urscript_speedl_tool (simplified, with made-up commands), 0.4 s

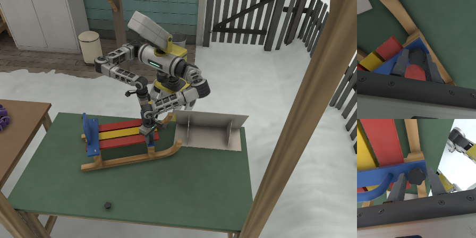R -190 1152 1264, 0 100 0, -30 0 96, 43. L -134 1152 1031, -1 100 1, -58 0 -82, 32. Base. Camera 1318, 1 69 72, 100 -2 0

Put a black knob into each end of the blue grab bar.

right: speedl(in_tool([0.001, 0.000, 0.000, 0.01, -0.02, -1.85]), a=5)
right: rq_move(144)
left: speedl(in_tool([0.002, 0.001, 0.000, 0.00, 0.00, 2.00]), a=5)
left: rq_move(190)
set_base([0.000, 0.000, 0.000])
